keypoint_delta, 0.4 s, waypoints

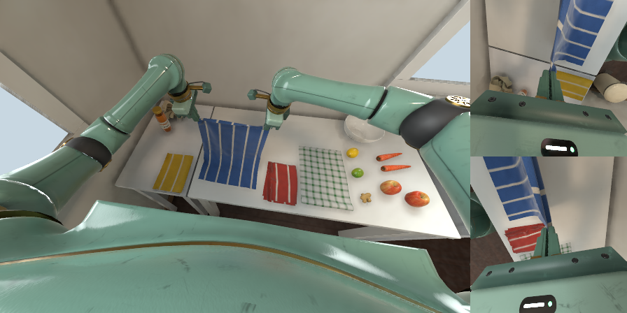R 122 465 404, -7 98 18, 14 -17 98, 2. L -152 452 437, 13 98 15, -13 17 -98, 2. Base. Head 8 60. Camera 746, 0 87 50, 100 0 0

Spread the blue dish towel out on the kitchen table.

R502565510505497518503497509 L501565510501497518499496509 B500500500
